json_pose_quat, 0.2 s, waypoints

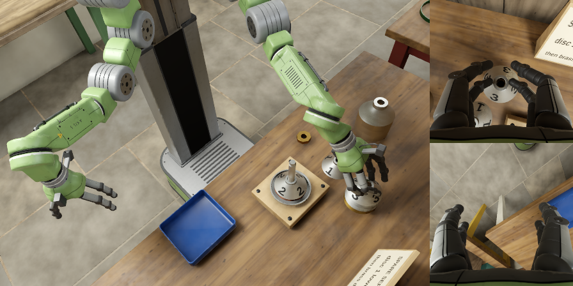R 299 -556 158, 0 0 -100, 59 81 0, 126, tips 18 -74 147, 18 74 147, -18 74 147, -18 -74 147. L 771 32 103, 62 15 -77, 24 -97 0, 30, tips 19 23 146, 18 -22 146, -18 -24 146, -18 23 146. Base. Camera 889 -472 943, -50 29 -81, 66 74 -14
{"right": {"position": [0.299, -0.556, 0.158], "rotation": [0.002, -0.309, -0.951, -0.001], "gripper": 0.126, "thumb": [0.018, -0.074, 0.147], "index": [0.018, 0.074, 0.147], "middle": [-0.018, 0.074, 0.147], "ring": [-0.018, -0.074, 0.147]}, "left": {"position": [0.771, 0.032, 0.103], "rotation": [0.042, -0.933, -0.113, -0.339], "gripper": 0.030, "thumb": [0.019, 0.023, 0.146], "index": [0.018, -0.022, 0.146], "middle": [-0.018, -0.024, 0.146], "ring": [-0.018, 0.023, 0.146]}, "base": [0.000, 0.000, 0.000]}

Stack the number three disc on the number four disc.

{"left": {"position": [0.770, 0.031, 0.121], "gripper": 0.037, "thumb": [0.019, 0.026, 0.147], "index": [0.018, -0.026, 0.147], "middle": [-0.018, -0.026, 0.147], "ring": [-0.018, 0.027, 0.147]}}
